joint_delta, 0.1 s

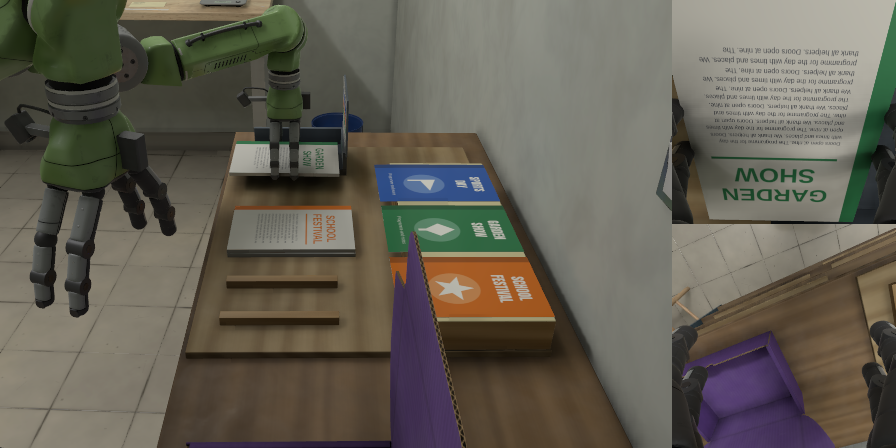R joints -11 18 88 11 67 -156 -12, 568 -104 266, 0 0 -100, 0 100 0, 126, tips 18 -74 147, 18 74 147, -18 74 147, -18 -74 147. L joints 48 23 38 38 42 -122 -75, 442 600 48, 0 0 -100, -37 93 0, 126, tips 18 80 143, 18 -80 142, -18 -80 143, -18 80 143. Torso joints 772. Base. Camera 969 -575 644, -29 81 -50, 94 34 2

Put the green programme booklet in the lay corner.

R501500500500500500499500 L507511491497492508489500t500492503i500510504m500509504r500488505 B500500500
